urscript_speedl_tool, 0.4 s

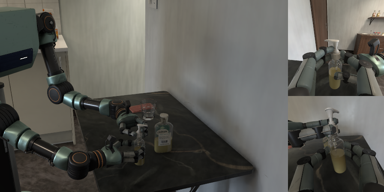R -20 580 967, 81 4 59, 58 9 -81, 33, tips 0 -23 145, 12 26 146, -12 28 146. L -16 527 975, 40 -1 -92, -92 1 -40, 14, tips 0 17 144, 12 -12 146, -12 -16 146. Camera 1427, 0 36 93, 100 -1 0

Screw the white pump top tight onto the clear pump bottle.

speedl(in_tool([0.000, 0.000, 0.000, 0.00, 0.00, 0.00]), a=5) # right
rq_move(218) # right
set_thumb([0.000, 0.000, 0.000]) # right
set_index([0.000, 0.000, 0.000]) # right
set_middle([0.000, 0.000, 0.000]) # right
speedl(in_tool([-0.003, -0.008, 0.002, 0.00, -0.01, 0.03]), a=5) # left
rq_move(255) # left
set_thumb([0.000, 0.000, 0.000]) # left
set_index([0.000, 0.000, 0.000]) # left
set_middle([0.000, 0.000, 0.000]) # left
